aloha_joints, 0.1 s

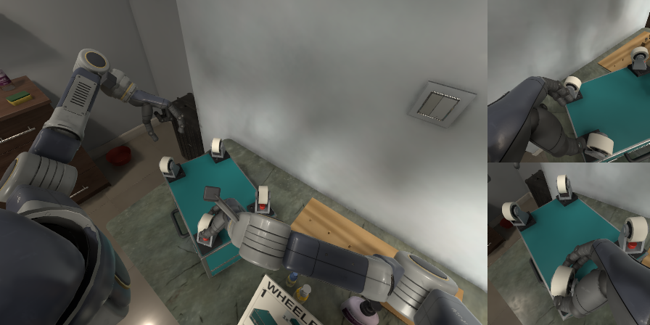R joints -2 50 -80 109 24 -79 113, 308 199 253, -24 64 -73, 96 6 -26, 43, tips 15 16 125, 24 74 125, 6 73 125, -10 43 56, -22 42 51. L joints 63 77 -56 48 101 -101 -42, 497 425 331, -26 -33 -90, -79 62 0, 62, tips 15 -8 124, 24 -85 125, 7 -85 126, -10 -40 66, -21 -39 60. Torso joints 636. Base. Camera 108 31 747, 63 24 -74, 36 -93 0
[1.099, 1.338, -0.973, 0.846, 1.764, -1.766, -0.739, 0.65, 0.015, -0.008, 0.124, 0.024, -0.085, 0.125, 0.007, -0.085, 0.126, -0.010, -0.040, 0.066, -0.021, -0.039, 0.060, -0.027, 0.872, -1.388, 1.907, 0.413, -1.382, 1.972, 0.45, 0.015, 0.016, 0.125, 0.024, 0.074, 0.125, 0.006, 0.073, 0.125, -0.010, 0.043, 0.056, -0.022, 0.042, 0.051, 0.636, 0.000, 0.000, 0.000]

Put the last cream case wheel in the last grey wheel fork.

[1.099, 1.338, -0.973, 0.846, 1.763, -1.766, -0.739, 0.65, 0.015, -0.008, 0.124, 0.024, -0.085, 0.125, 0.006, -0.086, 0.126, -0.010, -0.040, 0.065, -0.021, -0.039, 0.060, -0.018, 0.857, -1.401, 1.903, 0.399, -1.369, 1.970, 0.29, 0.018, 0.048, 0.116, 0.022, 0.058, 0.122, 0.006, 0.057, 0.120, -0.010, 0.043, 0.056, -0.021, 0.041, 0.052, 0.636, 0.000, 0.000, 0.000]
